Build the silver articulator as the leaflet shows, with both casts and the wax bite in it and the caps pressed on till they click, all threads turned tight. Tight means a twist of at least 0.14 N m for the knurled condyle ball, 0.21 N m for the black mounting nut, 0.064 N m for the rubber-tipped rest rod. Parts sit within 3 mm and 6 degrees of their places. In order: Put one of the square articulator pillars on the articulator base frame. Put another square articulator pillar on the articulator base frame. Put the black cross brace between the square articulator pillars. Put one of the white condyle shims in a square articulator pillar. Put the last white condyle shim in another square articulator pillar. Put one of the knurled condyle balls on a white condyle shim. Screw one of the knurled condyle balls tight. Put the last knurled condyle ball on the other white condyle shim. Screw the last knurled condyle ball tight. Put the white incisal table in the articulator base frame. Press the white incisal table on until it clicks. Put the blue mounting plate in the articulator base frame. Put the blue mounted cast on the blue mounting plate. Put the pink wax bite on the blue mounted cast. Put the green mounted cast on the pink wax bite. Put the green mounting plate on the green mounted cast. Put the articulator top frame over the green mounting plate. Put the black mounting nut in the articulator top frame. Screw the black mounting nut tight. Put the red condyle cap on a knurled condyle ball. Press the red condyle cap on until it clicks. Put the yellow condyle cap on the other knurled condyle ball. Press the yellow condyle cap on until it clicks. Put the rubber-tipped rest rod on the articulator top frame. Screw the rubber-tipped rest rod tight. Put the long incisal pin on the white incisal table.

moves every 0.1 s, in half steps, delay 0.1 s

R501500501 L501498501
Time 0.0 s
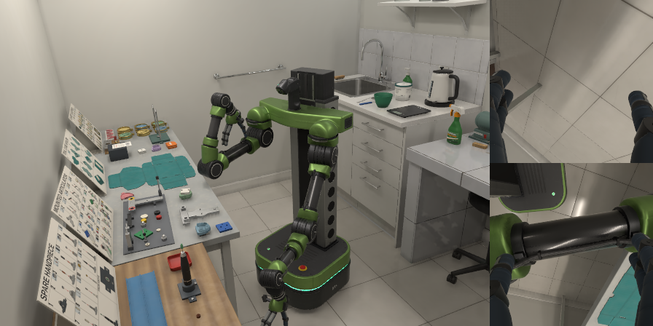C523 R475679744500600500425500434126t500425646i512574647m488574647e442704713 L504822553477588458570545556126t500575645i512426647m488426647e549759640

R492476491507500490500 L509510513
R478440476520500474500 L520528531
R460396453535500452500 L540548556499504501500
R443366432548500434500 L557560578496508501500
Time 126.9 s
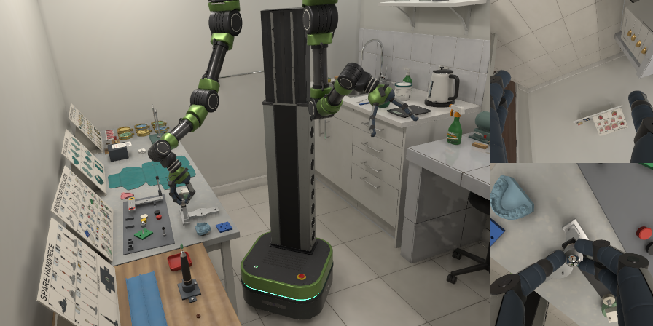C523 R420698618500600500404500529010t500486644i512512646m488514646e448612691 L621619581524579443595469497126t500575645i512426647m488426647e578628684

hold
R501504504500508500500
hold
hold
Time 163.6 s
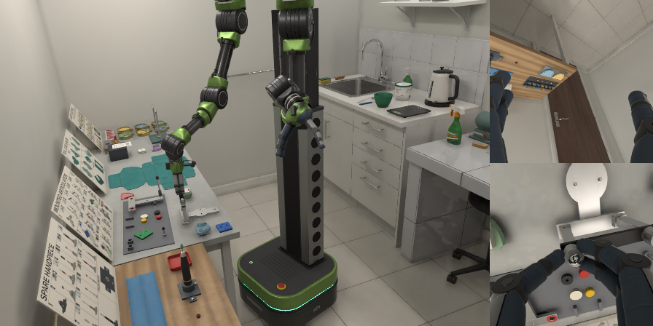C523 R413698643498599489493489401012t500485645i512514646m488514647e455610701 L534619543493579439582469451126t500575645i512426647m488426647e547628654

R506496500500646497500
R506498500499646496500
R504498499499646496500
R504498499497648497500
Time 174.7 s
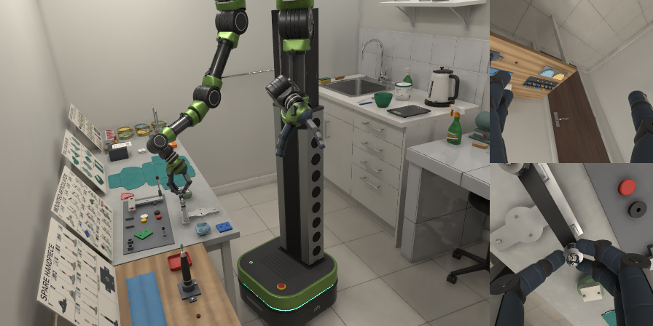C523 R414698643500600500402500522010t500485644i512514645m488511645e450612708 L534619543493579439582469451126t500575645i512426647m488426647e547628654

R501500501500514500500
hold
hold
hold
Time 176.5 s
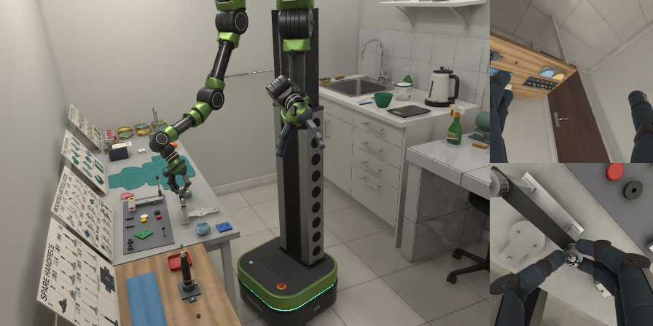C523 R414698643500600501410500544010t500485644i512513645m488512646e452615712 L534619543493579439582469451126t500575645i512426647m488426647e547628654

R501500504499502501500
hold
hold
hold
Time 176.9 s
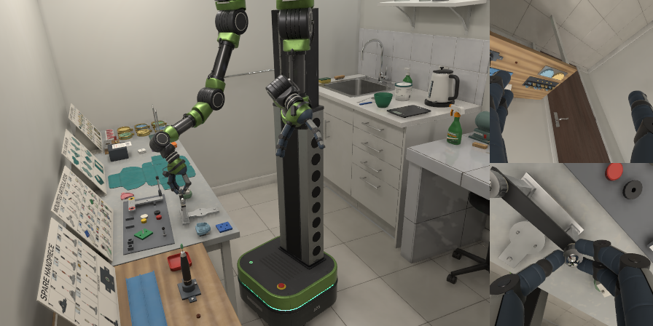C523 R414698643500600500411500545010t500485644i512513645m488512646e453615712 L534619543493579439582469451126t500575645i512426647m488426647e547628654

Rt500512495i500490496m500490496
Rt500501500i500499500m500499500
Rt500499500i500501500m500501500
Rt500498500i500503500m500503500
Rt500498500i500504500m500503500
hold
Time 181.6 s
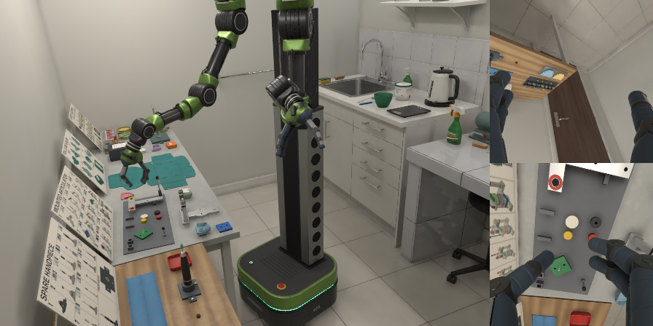C523 R370680635500600500585500552038t500472646i512527647m488527646e444608706 L534619543493579439582469451126t500575645i512426647m488426647e547628654

R503498503
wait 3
R501504501e497504497 L501504504e499506499
R501516501e497516497 L503516503e499518499
R501532501e497532497 L501534501e499534499
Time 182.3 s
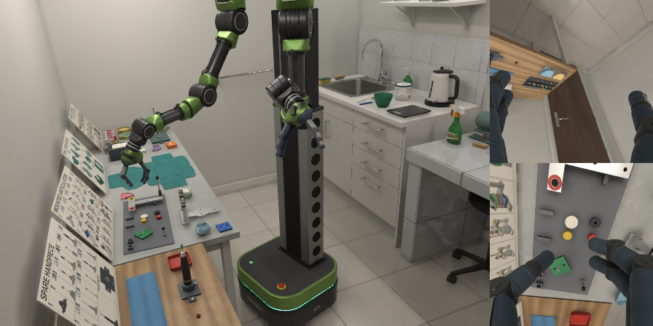C523 R370680635500600500585500552038t500472646i512527647m488527646e444609706 L534619543493579439582469451126t500575645i512426647m488426647e547629654

R500548503e497542497 L501548501e500546500
R500562503e496546496 L500562503e501552504
R500562503e496548496 L500562503e501554504
R501558504e497550497 L500558503e501554501
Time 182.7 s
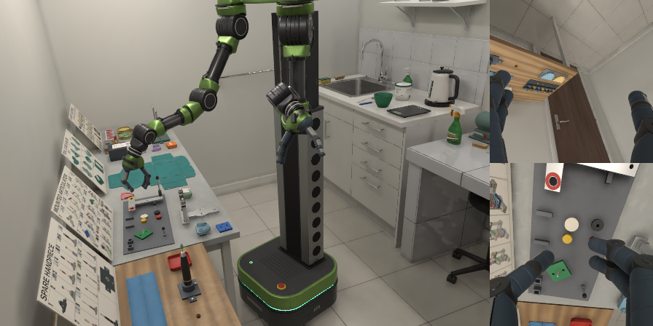C523 R370689635500600500585500552038t500472646i512527647m488527646e444617706 L534628543493579439582469451126t500575645i512426647m488426647e547637655

R503552503e497550497 L503552503e499552499
R503550503e497550497 L503550503e499552499
R501548501e497550497 L503550503e500552497
R501548501e497550497 L500548503e499552496
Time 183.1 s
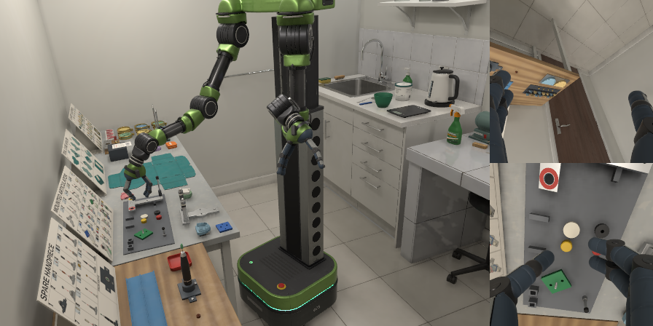C523 R370698635500600500585500552038t500472646i512527647m488527646e444626706 L534638543493579439582469451126t500575645i512426647m488426647e547646655

R500548503e497550497 L500548503e499552496
R500550503e497550497 L500550503e500552497
R501550504e497550497 L501550501e500552497
R503548503e499550499 L503548503e499552496
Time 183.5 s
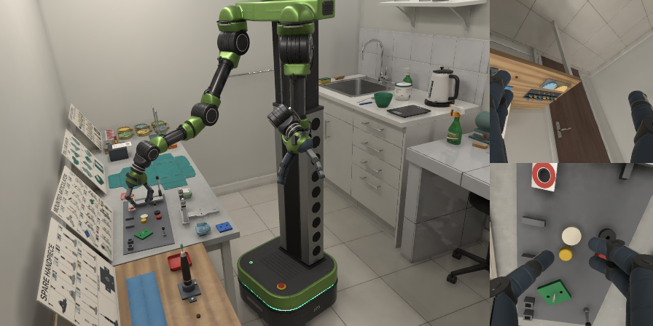C523 R370707635500600500585500552038t500472646i512527647m488527646e444635706 L534646543493579439582469451126t500575645i512426647m488426647e547655655

R503538503e500552500 L503536503e496552490
R501524501e499538499 L500522503e496538490
L500508503
hold
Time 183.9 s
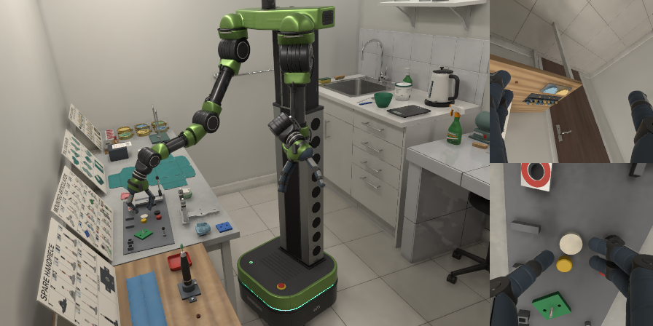C523 R370713635500600500585500552038t500472646i512527647m488527646e445642706 L534652543493579439582469451126t500575645i512426647m488426647e547662654

hold
R500506503
R499512501
R499512501 L501500501
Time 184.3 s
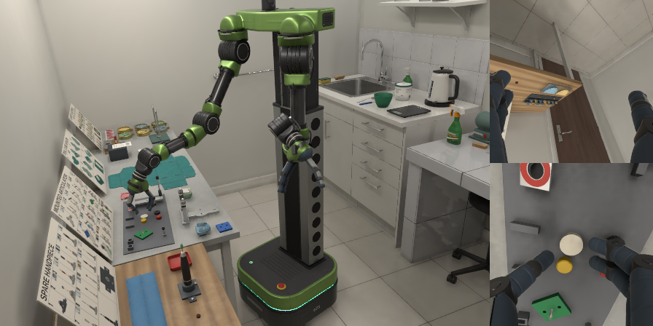C523 R370714635500600500585500552038t500472646i512527647m488527646e444642706 L534652543493579439582469451126t500575645i512426647m488426647e547662654

hold
hold
hold
R501508501501500499500
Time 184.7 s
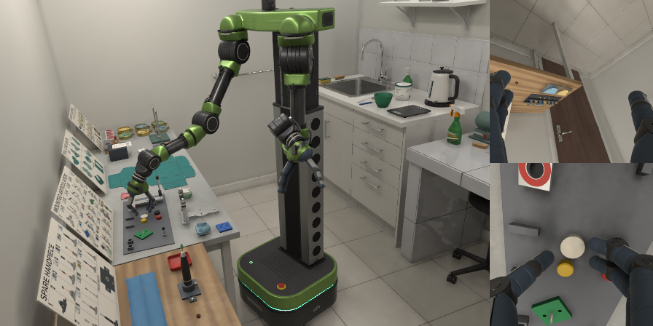C523 R370715635500600500585500552038t500472646i512527647m488527646e444641706 L534653543493579439582469451126t500575645i512426647m488426647e547662654

R503516500
R503522500
R501524501
R500522503
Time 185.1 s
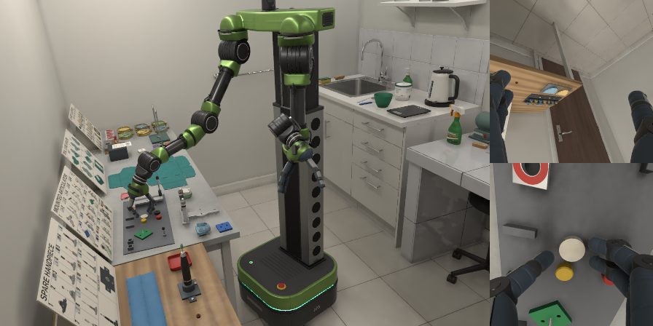C523 R370719635501600501585499552038t500472646i512527647m488527646e443640704 L534653543493579439582469451126t500575645i512426647m488426647e547662654

R500518503
hold
hold
Rt500499500
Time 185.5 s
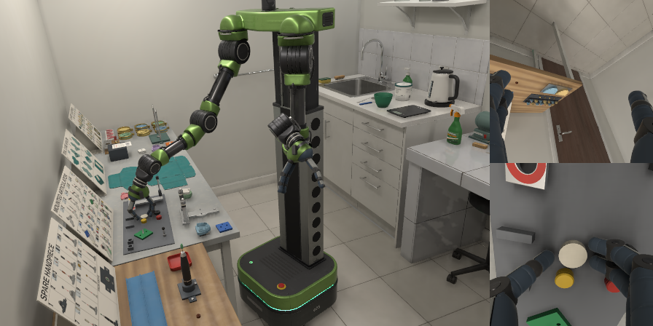C523 R370721635500600500585500552038t500472645i512527647m488527646e442639704 L534653543493579439582469451126t500575645i512426647m488426647e547662654

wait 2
Rt500504500i500495500m500495500
hold
Ri500495500
Rt500504500i500495500m500495500
Rt500504500i500495500m500496500
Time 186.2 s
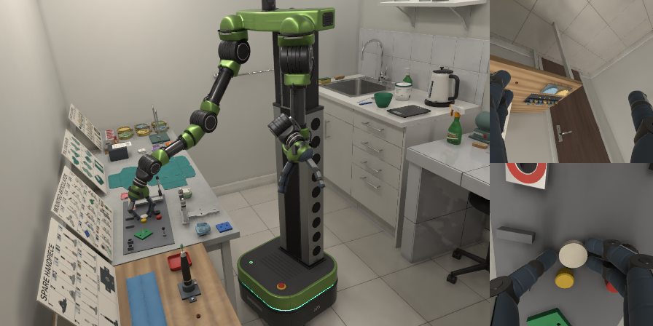C523 R370721635500600500585500552030t500475645i512522647m488523646e442639704 L534653543493579439582469451126t500575645i512426647m488426647e547662654

Rt500504500i500495500m500495500
R503502503t500499500i500498500m500499500
Rt500503499i500498499m500498499
Rt500506498i500496498m500496498
R501500501t500509497i500494498m500494498
hold
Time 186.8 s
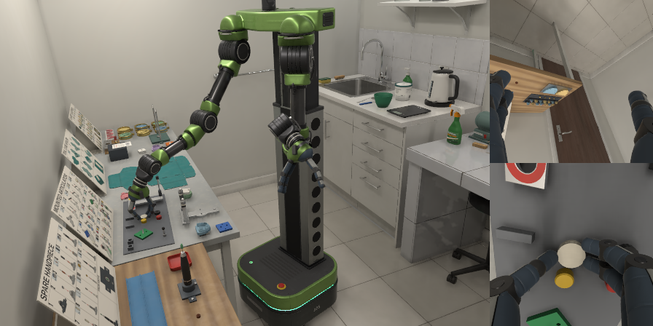C523 R370721635500600500585500552025t500477645i512519646m488519646e442639704 L534653543493579439582469451126t500575645i512426647m488426647e547662654

hold
R503472503
R506440503500498500500
R514404503499496501500
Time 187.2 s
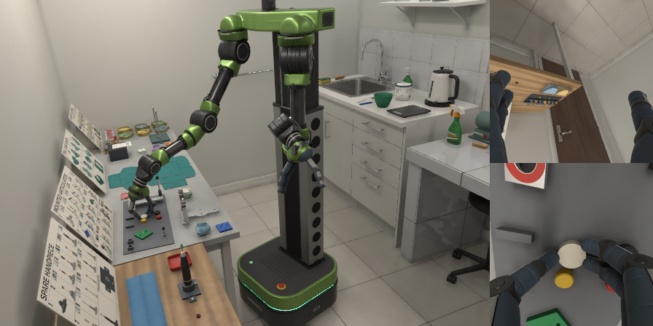C523 R370719635501600500585499552024t500478644i512519646m488519646e443641705 L534653543493579439582469451126t500575645i512426647m488426647e547662654

R529382506500494500500
R554370505500490500500
R579368506500486500500
R607380505500484500500
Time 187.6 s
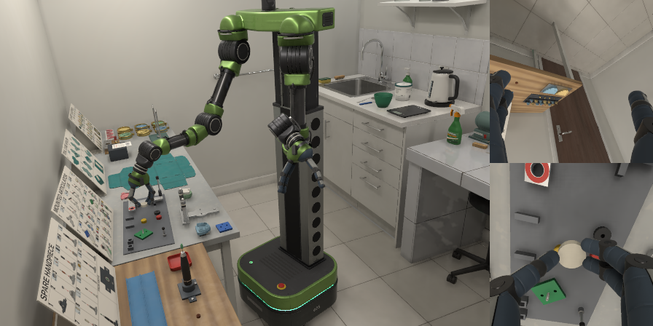C523 R376700635500600500583500556024t500478644i512519646m488519646e450647710 L534653543493579439582469451126t500575645i512426647m488426647e547662654

R629398507501482499500
R645422508501482499500
R655446510501480499500
R662472511501480499500
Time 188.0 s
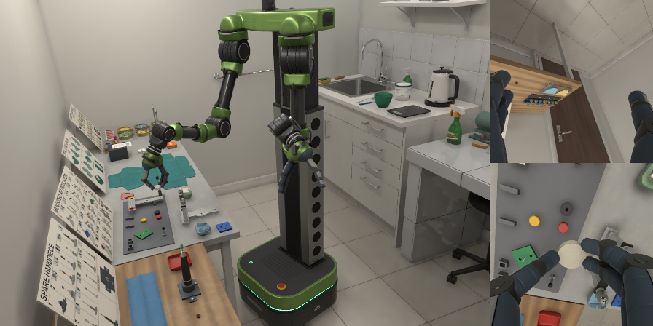C523 R397683636499600500577501564024t500478644i512519646m488519646e462653715 L534653543493579439582469451126t500575645i512426647m488426647e547662654

R664496510501480499500
R664524510500480497500
R657548508500480497500
R644576509500482497500
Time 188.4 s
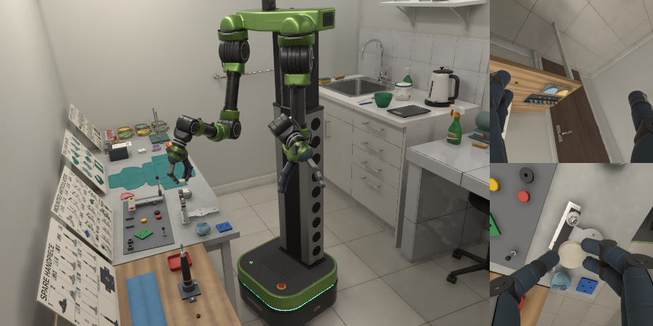C523 R424683637499600500569501572024t500478644i512519646m488519646e474658724 L534653543493579439582469451126t500575645i512426647m488426647e547662654

R626600507501482499500
R599620507500486500500
R572628507499488499500
R544618506499490499500
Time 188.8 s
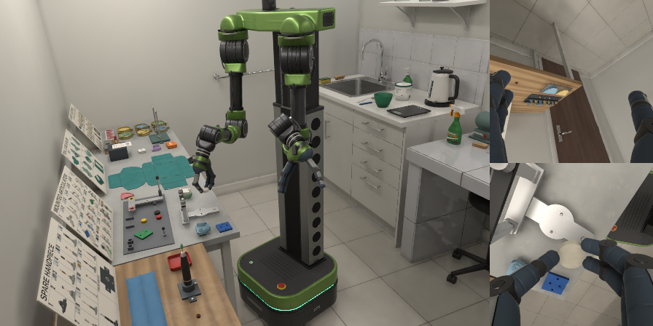C523 R445700638499600501562500579024t500478644i512519646m488519646e481661734 L534653543493579439582469451126t500575645i512426647m488426647e547662654

R524596505
R510560502
hold
hold
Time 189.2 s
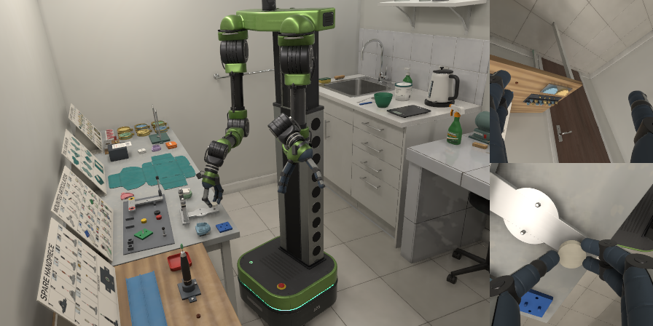C523 R449716638500600500559500581024t500478644i512519646m488519646e481661736 L534653543493579439582469451126t500575645i512426647m488426647e547662654

hold
R501500504
hold
R500500503
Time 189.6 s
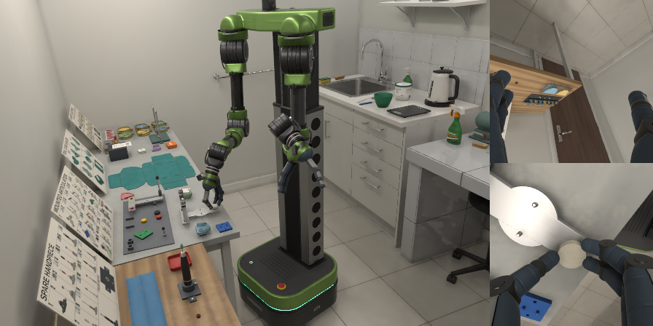C523 R449716639500600500559500581024t500478644i512519646m488519646e481661736 L534653543493579439582469451126t500575645i512426647m488426647e547662654

R499504501504502499500
R497506503
R500508503
R500510503
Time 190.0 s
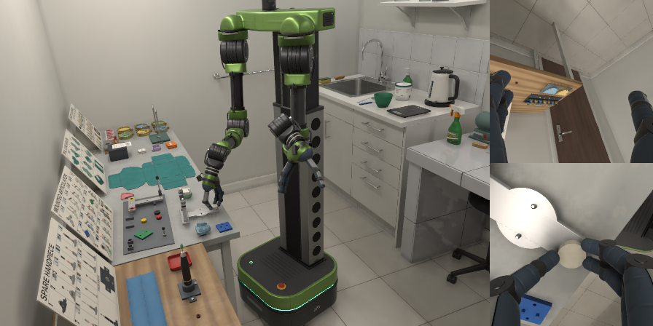C523 R449717639500600502559498580024t500478644i512519646m488519646e481661735 L534653543493579439582469451126t500575645i512426647m488426647e547662654

R501510501
R500508503
hold
hold
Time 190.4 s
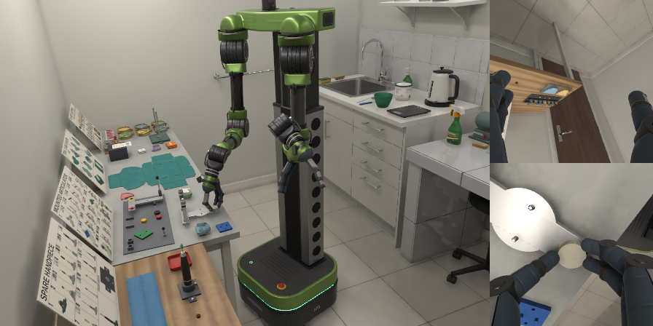C523 R449719639500600502560498580024t500478645i512519646m488520646e481661735 L534653543493579439582469451126t500575645i512426647m488426647e547662654

R501500501t500505499i500495499m500496499
R501498501t500502500i500498500m500498500
Rt500499500i500501500m500501500
R500494503t500498500i500502500m500502500
R500484503t500497500i500503500m500503500
R503472506m500503500
R516474523497500500500i500504500m500503500
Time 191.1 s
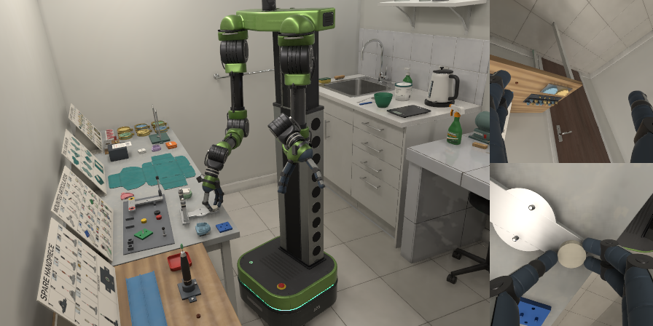C523 R449717639500600502559498580029t500475645i512522647m488522646e481661735 L534653543493579439582469451126t500575645i512426647m488426647e547662654

R529488541496500501500m500503500
R528504539496500501500i500503500
R517514525t500499500
R508516509m500501500
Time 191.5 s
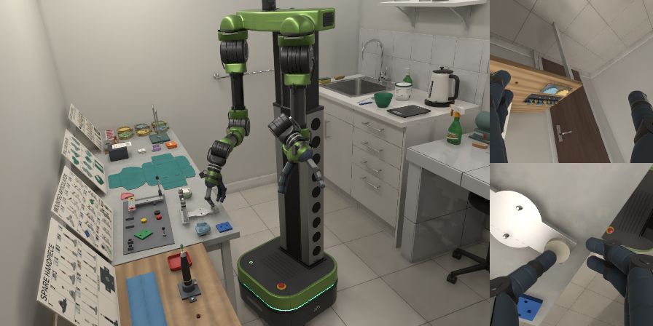C523 R452716644500600500559500580033t500474645i512525647m488525646e483662742 L534653543493579439582469451126t500575645i512426647m488426647e547662654

R503516503t500499501
hold
R501514504
Rt500497502
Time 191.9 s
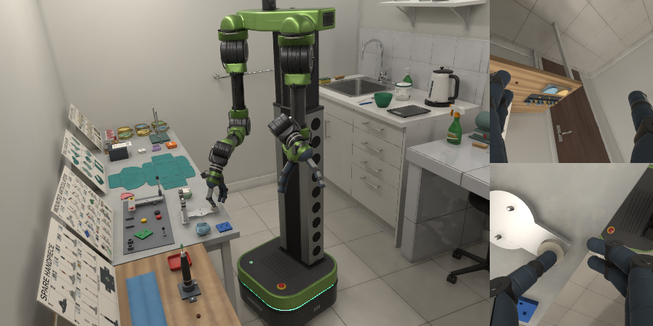C523 R453716644499600499560502580033t500475644i512526647m488526646e483662743 L534653543493579439582469451126t500575645i512426647m488426647e547662654

hold
Rt500496502
hold
Rt500495502
hold
R501506504 L488498511501502499500t500492500i500509500m500508500
R501496504t500494502 L471498527503504497500t500488500i500512500m500512500
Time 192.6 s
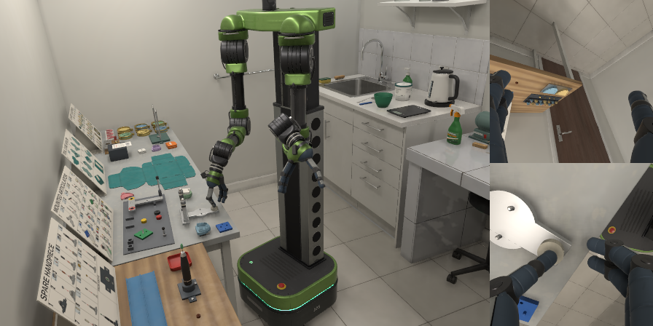C523 R453716644499600498560502580034t500475645i512526647m488526646e483662743 L533653544493579439581469451126t500574646i512428647m488428647e547662654

R501476504503502497500 L446500547506508495500t500488500i500511500m500511500
R498450504503506500500 L423500567509510492500t500489499i500511499m500511499
R494418511503514503500t500500499 L404502582515514489500t500489500i500511500m500511500
R489392524501522507500t500503499 L391502594517518489500t500489500i500511500m500511500
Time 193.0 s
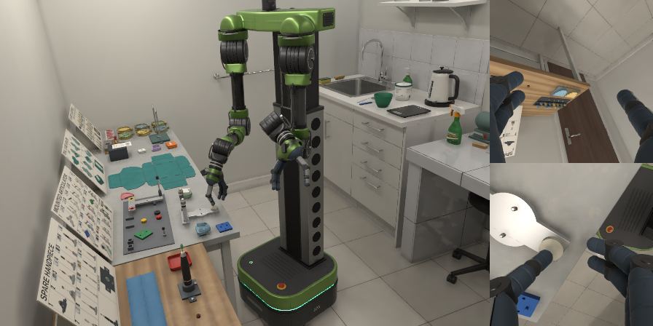C523 R452710645499600500562501578039t500470647i512526647m488526646e483662742 L522653553493582443577468445097t500558645i512444647m488443647e547662656

R477378543501532510500 L385508600520520487500t500488500i500512500m500512500
R465372565501542513500 L382514602523522487500t500488500i500512500m500512500
R452376584502550514500 L382524602526524487500t500489500i500512500m500512500
R442386599501554516500 L382532602527524488500t500488500i500512500m500512500
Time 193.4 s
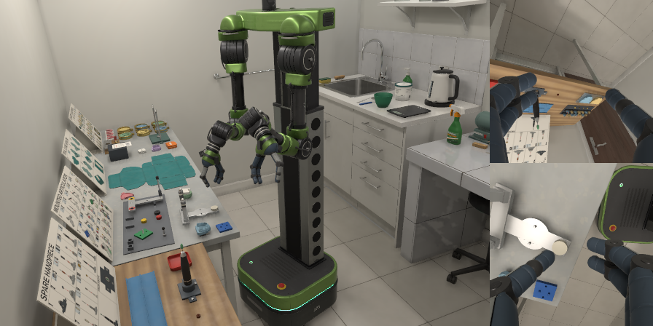C523 R447689654492600501577505563036t500473646i512526647m488526646e484662744 L502655570494589454567470433070t500544646i512457647m488457647e545662655

R434400612499556517500 L384542601529524487500t500488500i500512500m500512500
R428414623499556517500 L385550597530524489500t500497500i500502500m500502500
R425424628498556518500 L390564593530524489500t500487497i500510498m500510498
R423432633496556520500 L396578587530524491500t500497500i500502500m500502500
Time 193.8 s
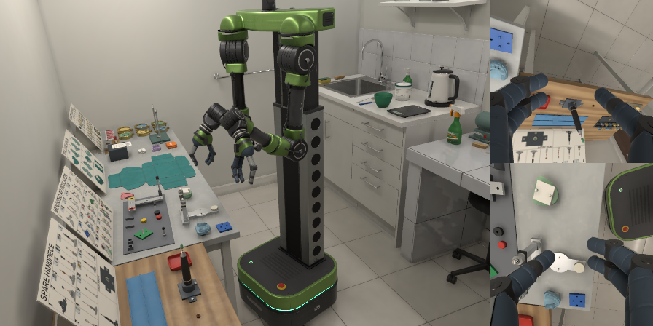C523 R435673673484599503593514535036t500473646i512526647m488526646e485662749 L483664586496595470555477420051t500534645i512466647m488466646e539661653

R421440635495556521500 L406594581530522491500t500487497i500511498m500511498
R420448638495556521500 L416610571530520494500t500502501i500500501m500501501
R419454639492556521500 L429624562529518496500t500502501
R419460639491556522500 L443636550526516495500m500497501
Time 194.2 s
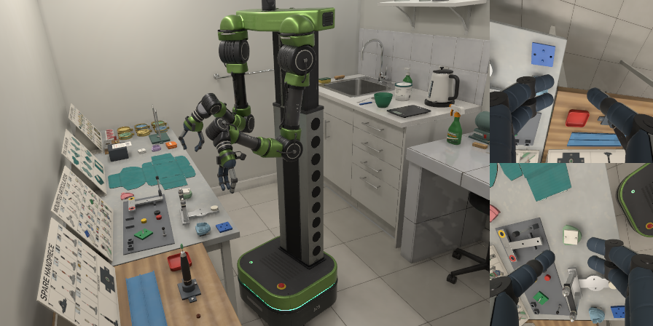C523 R421664696475597505597525503036t500473646i512526647m488526646e489662755 L467681599498599486544489411040t500529645i512471646m488471646e535661652

R417464641491556522500 L456642538523514495500
R417468641488556522500 L469644526520510498500
R417470644486554523500 L481632518514508501500
R417474644485554525500 L491612508510506502500
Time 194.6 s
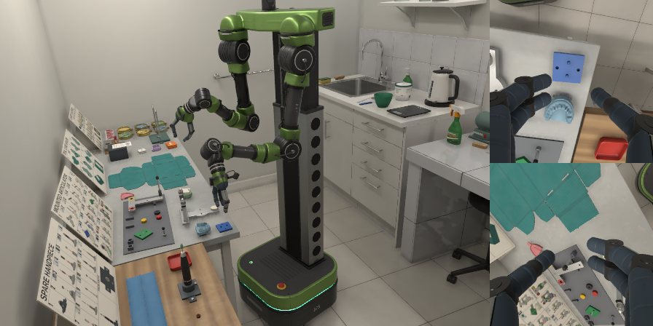C523 R406658719465594507589535470036t500473646i512526647m488526646e494661757 L461705605500600498538498407044t500531646i512470647m488470647e534661653

R417478644485554525500 L498578504
R416480645482556525500 L500542503
R414484643480556526500 L501516501501500501500
R413486645479556527500
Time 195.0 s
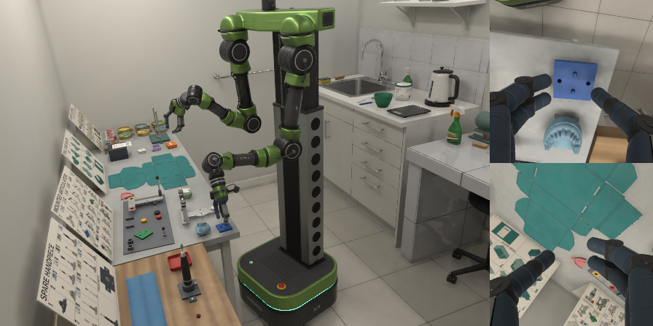C523 R392654743456589509569540441036t500473646i512526647m488526646e495661752 L460715605500600501536501407044t500531646i512470647m488470647e535661653

R416488642475558529500
R420490638472558529500
R431494623470556530500
R446496598472554529500
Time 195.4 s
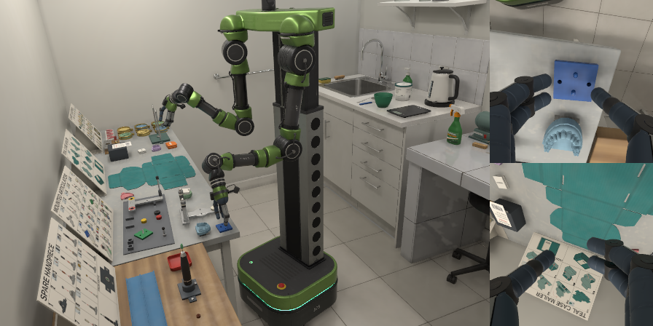C523 R378653765446583511540537416036t500473646i512526647m488526646e486662748 L460715605499600501537501407044t500531646i512470647m488470647e535661653

R464498568478542523500
R481498536487526515500
hold
hold
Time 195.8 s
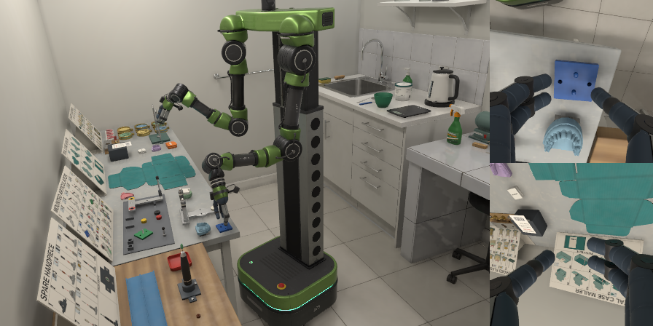C523 R373653774440579513520531407036t500473646i512526647m488526646e482662748 L460715605499600501537501407044t500531646i512470647m488470647e535661653

hold
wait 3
R501500499
R503500497
hold
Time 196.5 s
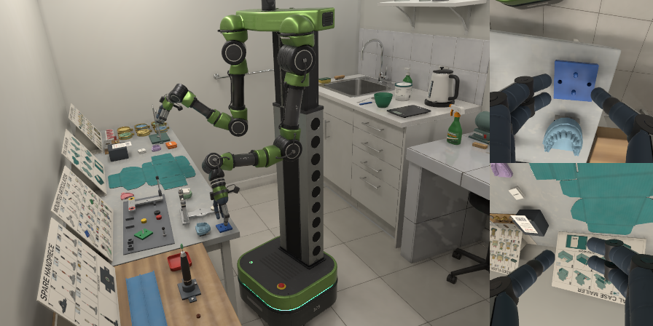C523 R373653774440579514519531407036t500473646i512526647m488526646e482662748 L460715605499600501537501407044t500531646i512470647m488470647e535661653

hold
hold
L503508497
L503516494
L503522494
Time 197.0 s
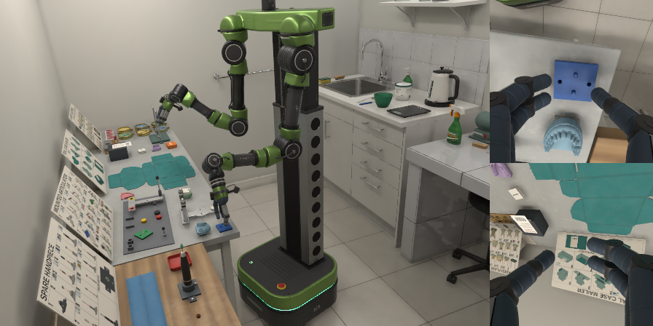C523 R373653774440579514519531407036t500473646i512526647m488526646e482662748 L461716605499600501536501407044t500531646i512470647m488470647e535661653

L502522496
L501520499
L500516500
L501510501
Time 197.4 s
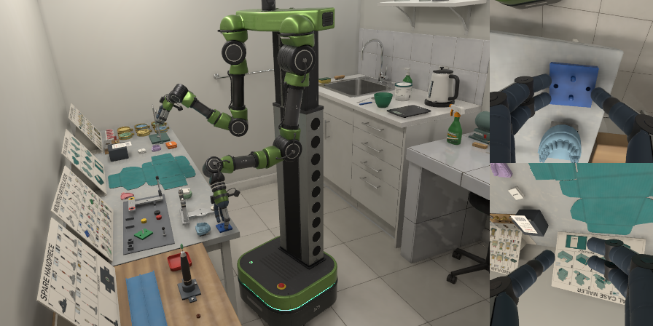C523 R373653774440579514519531407036t500473646i512526647m488526646e482662748 L460720604499600501537501407044t500531646i512470647m488470647e535661652

hold
L503502500
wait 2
Lt500495500i500505500m500505500
hold
Lt500495500i500505500
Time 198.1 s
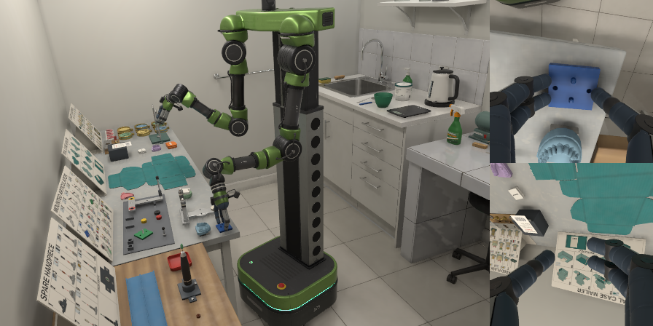C523 R373653774440579514519531407036t500473646i512526647m488526646e482662748 L460721604499600501536501407042t500530646i512471647m488471647e535661652

Lt500495500i500506500m500505500
L503502500t500495500i500506500m500501500
Lt500499500i500502500
L503502500t500493498i500505498m500505498
Lt500488496i500510497m500509497
Lt500485495i500512497m500512497
hold
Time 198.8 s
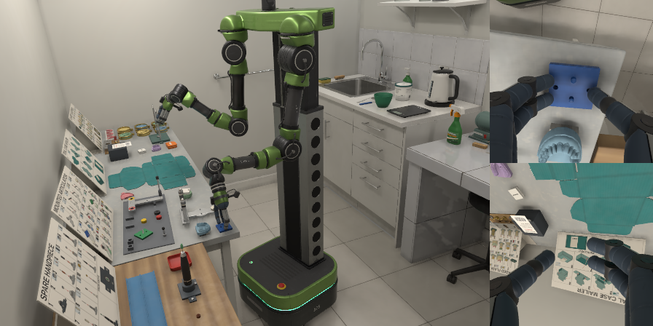C523 R373653774440579514519531407036t500473646i512526647m488526646e482662748 L460720604499600501537501407037t500527646i512473647m488473647e535661652

L503500500i500512497
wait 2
L495482510499502499500
L485466522499504499500
L463456545500508500500
L442458570500510500500
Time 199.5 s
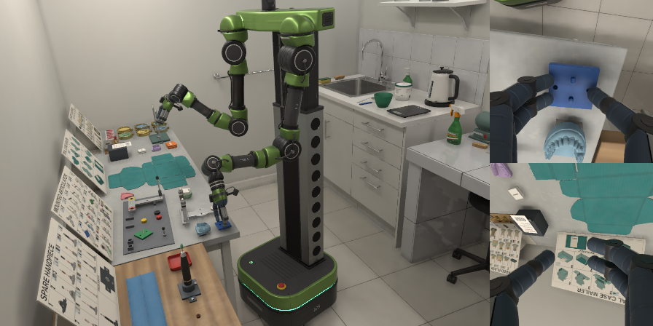C523 R373653774440579514519531407036t500473646i512526647m488526646e482662748 L458716608500600500535500406037t500527645i512473647m488472647e533661653

L424466589500510500500
L415474602500510500500
L412482605501510499500
L416492601501512499500
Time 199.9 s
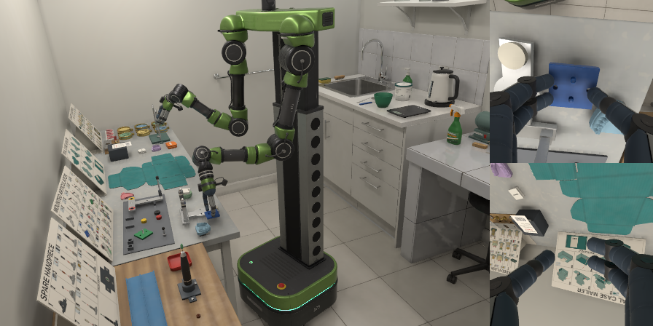C523 R373653774440579514519531407036t500473646i512526647m488526646e482662748 L444712624500600500529500404037t500527645i512473647m488472647e524659654

L433506581503510500500
L454520559501508501500
L476518533501506501500
L491510514
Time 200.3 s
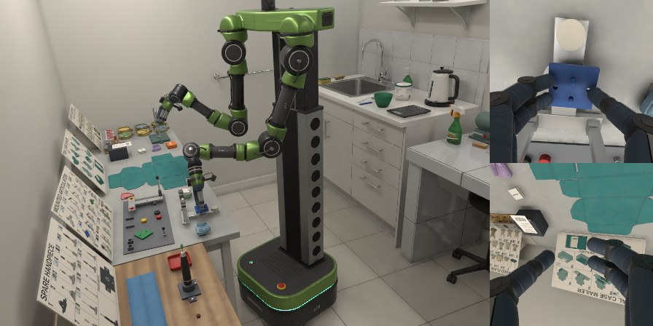C523 R372653774440579514519531407036t500473646i512526647m488526646e482662748 L434714635501600500524500403037t500527645i512473647m488472647e516656656

hold
hold
hold
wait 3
L504500499
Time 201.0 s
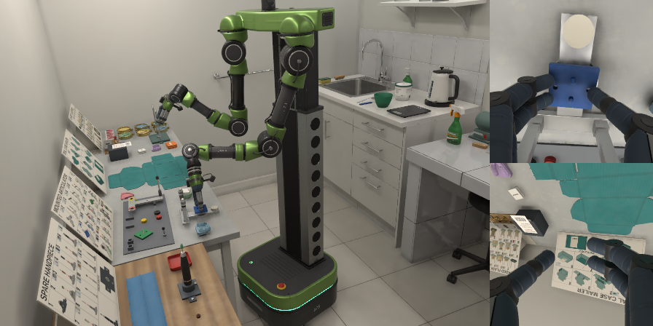C523 R373653774440579514519531407036t500473646i512526647m488526646e482662748 L434714635500600501523501403037t500527645i512473647m488472647e516656656

hold
hold
L501498499
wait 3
L501500499503498503500
L503502497
L503506497
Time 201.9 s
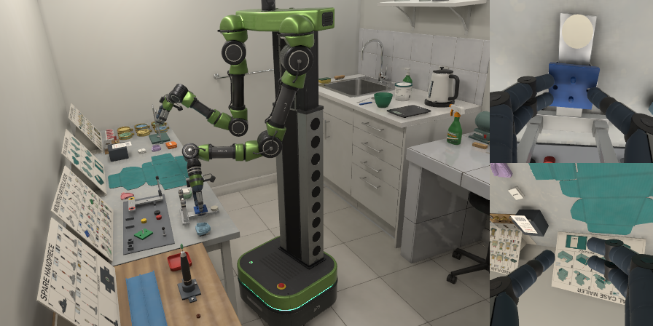C523 R373653774440579514519531407036t500473646i512526647m488526646e482662748 L434714635500600501524501403037t500527645i512473647m488472647e516656656

L503508500
L503508500
L503508500
L503510500
